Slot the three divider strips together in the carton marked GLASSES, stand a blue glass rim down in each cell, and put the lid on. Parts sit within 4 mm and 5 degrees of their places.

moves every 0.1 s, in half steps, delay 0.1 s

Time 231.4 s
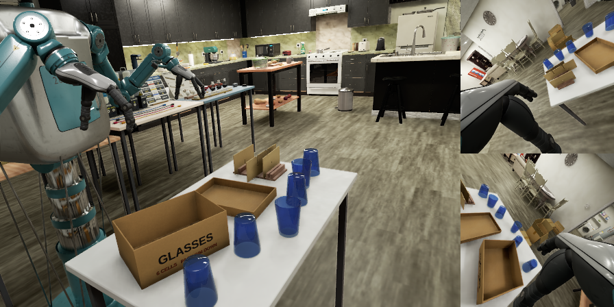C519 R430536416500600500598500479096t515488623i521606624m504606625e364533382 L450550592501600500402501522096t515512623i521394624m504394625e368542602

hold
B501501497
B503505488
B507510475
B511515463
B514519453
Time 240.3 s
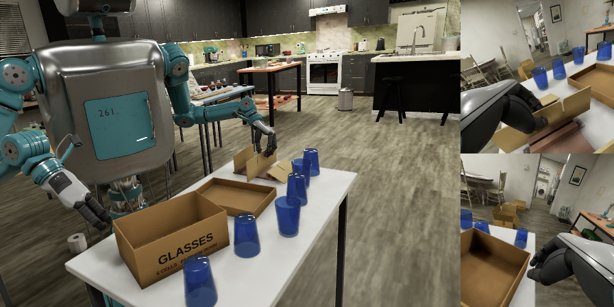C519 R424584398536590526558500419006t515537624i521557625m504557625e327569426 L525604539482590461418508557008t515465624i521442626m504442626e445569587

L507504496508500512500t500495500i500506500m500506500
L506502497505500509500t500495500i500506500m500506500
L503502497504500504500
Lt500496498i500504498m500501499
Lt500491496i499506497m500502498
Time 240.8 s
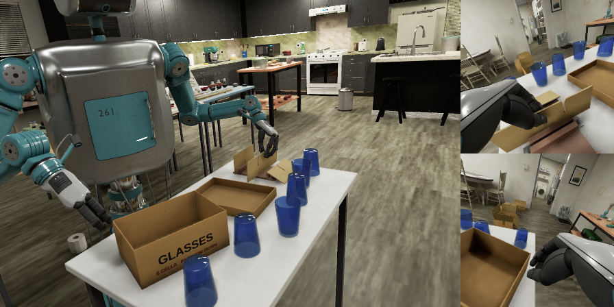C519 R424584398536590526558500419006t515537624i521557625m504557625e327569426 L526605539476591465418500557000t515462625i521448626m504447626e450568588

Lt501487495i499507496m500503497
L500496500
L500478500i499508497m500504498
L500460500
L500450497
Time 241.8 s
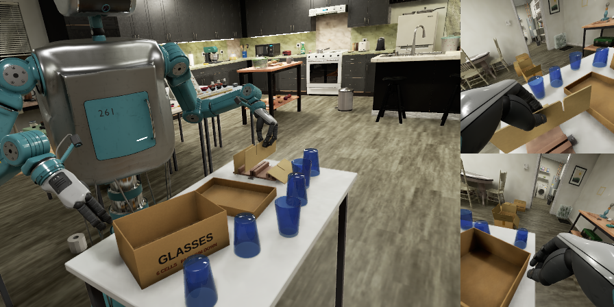C519 R424584398536590526558500419006t515537624i521557625m504557625e327569426 L523589526475591466420500560000t515460624i520447626m504447625e455566589

L466456380500520500500e562512470
L461456375500520500500
L457460376500520500500
L453464378499520501500
L449466379499518501500
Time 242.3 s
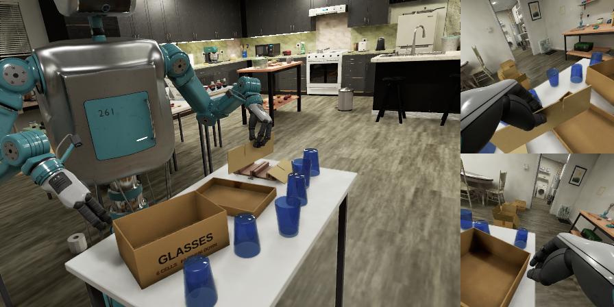C519 R424584398536590525558500419006t515537624i521557625m504557625e328569426 L512579494469591472432499574000t515460624i520447626m504447625e475568579

L446468379500518500500e573508417
L441472380499520499500e562512402
L437476381497520500500e550512392
L433480382499520501500e536512383
L429482384499520501500e519508376
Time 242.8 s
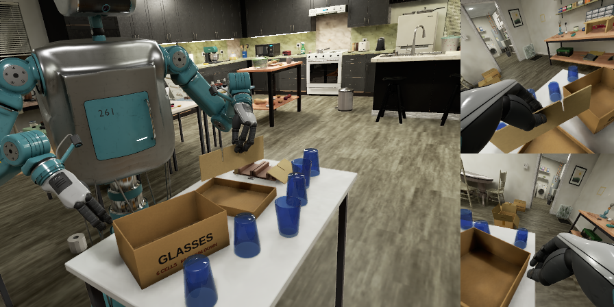C519 R424584398536590525558500419006t515537624i521557625m504557625e327569427 L498572466465591477444499583000t515460624i520447626m504447625e488570559

L423486386499520501500e504506377
L417490389499520501500
L411494391499520501500
L408498397499518501500
L408504408497514500500
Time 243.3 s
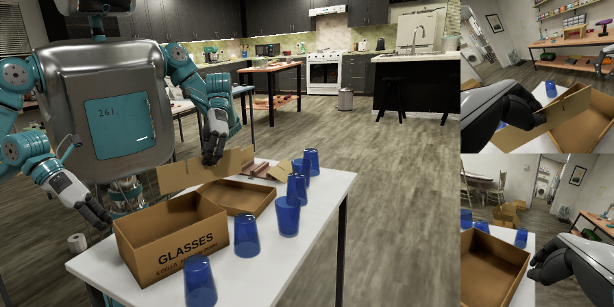C519 R424584398536590525558500419006t515537624i521557625m504557625e327569427 L474569434460590485462499592000t515460624i520447626m504447625e488570522

L411506421497510500500e468494426
L432510443e486490453
L456514467e493494474
L479510486e492500491
hold
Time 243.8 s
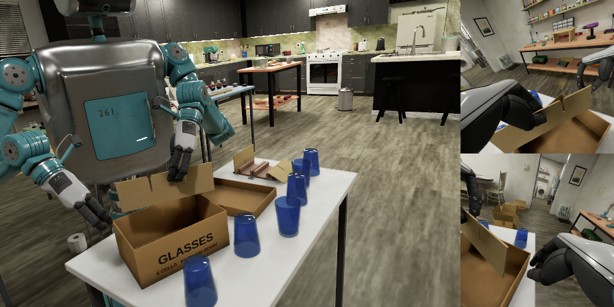C519 R424584398536590526558500419006t515537624i521557625m504557625e327569426 L458572422460590486466500594000t515460624i520447626m504447625e484569510

hold
hold
L500514500496500498500
L498526504492502500500
L497532506490502498500
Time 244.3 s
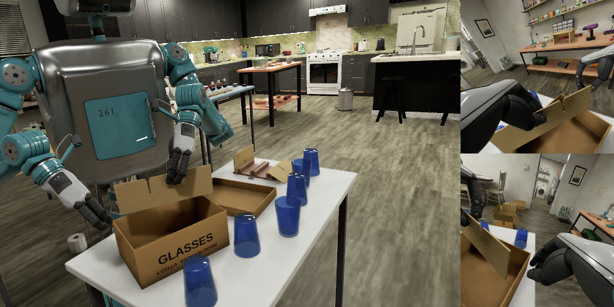C519 R424584398536590526558500419006t515537624i521557625m504557625e327569427 L458574421460590484466502594000t515460624i520447626m504447625e483570511

R501498501 L498530504490500498500
R506486503 L497526503494500500500t500489496m501503499
R510474505 L499520501
R512468508 L500524500
R518472511 L501530501500496500500
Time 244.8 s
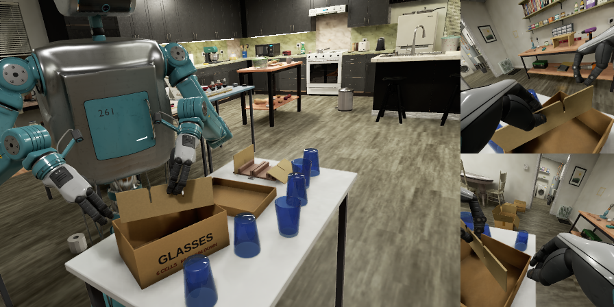C519 R425580399536590525558500419006t515537624i521557625m504557625e330569425 L458581422460589479467507594000t515460624i520447626m504447625e481574519

R529482520 L500528503500486500500
R540494529 L498524504500478500500
R545506532 L496524504499476499500
R544518530 L497526506499474499500
R538534527 L496524504500476500500e481510512
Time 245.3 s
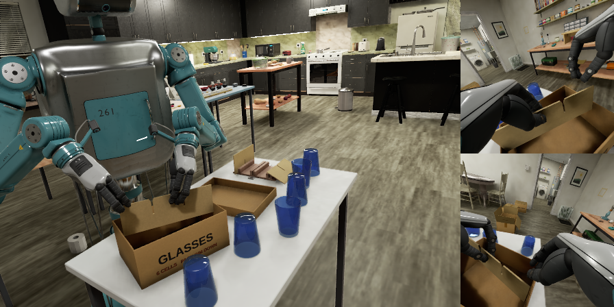C519 R435579406535590526558500419006t515537624i521557625m504557625e341572425 L457588423465590472450508586000t515460624i520447626m505447626e474578523

R533546524 L497524503500480500500e498504510
R526550520 L501536501500488500500e499502514
R521548516 L500550503e495506518
R511544512 L499556501e492506518
R507538507 L500554500
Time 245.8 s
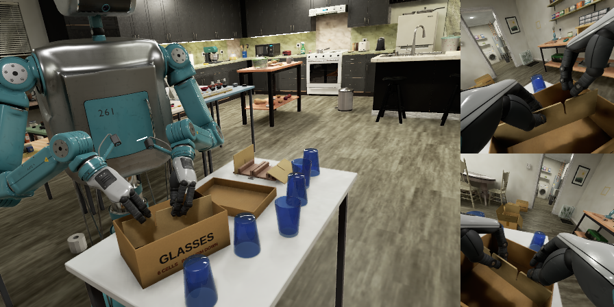C519 R442591411535590526558500419006t515537624i521557625m504557625e343576431 L457599423468589469442507581000t515460624i520448625m505446626e473580527

R503534503 L500542500
R501532501 L501532501
R500530500 L500516500
R500530500
R500528500
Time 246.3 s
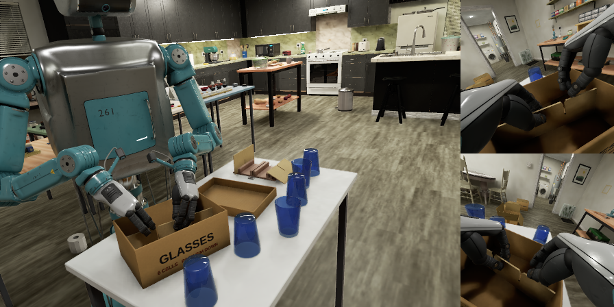C519 R442599412536590526558500419006t516537624i521557625m504557625e342577434 L457606423468590469442507581000t515460624i520447626m505446626e472580529

R500530500 L500500500t502489497i500508497m500505498
R500540503
R500548503t497498500
R500548506t496496501 Lt501492497i499511496m500507496
R501546507t494493502 Lt501494497m500509495
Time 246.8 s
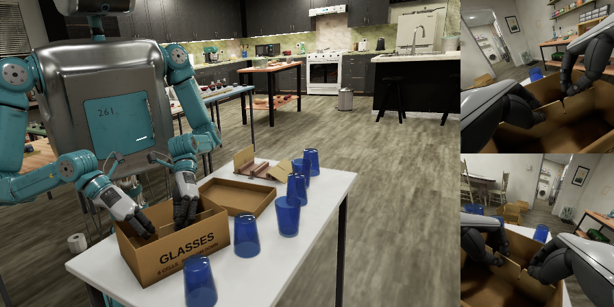C519 R442603411536590525558500419000t519544621i521558625m504557625e341577435 L457606423468589469442507581000t515460624i521447626m504446626e471580529

Rt493489504 Lt502490497i499509497m500506497
Rt495491503 Lt502488496i500505498
Rt497494501 Lt503487496i500503499
hold
Rt500498500
